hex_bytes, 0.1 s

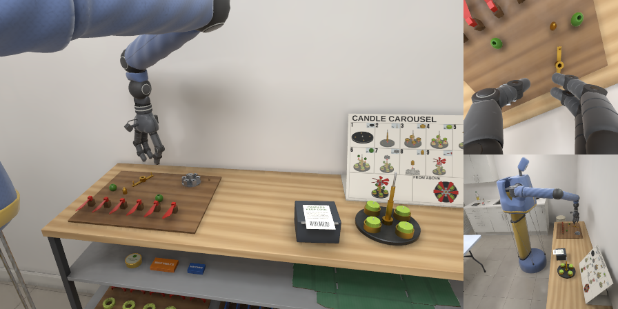R -327 517 1148, 1 100 0, -73 0 68, 39, tips 0 -31 176, 15 30 178, -15 31 178. Base. Camera 638, -2 41 91, 100 5 0

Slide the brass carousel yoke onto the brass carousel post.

8498BC8827FF8047A3BD8800800800800800800800800800800800800
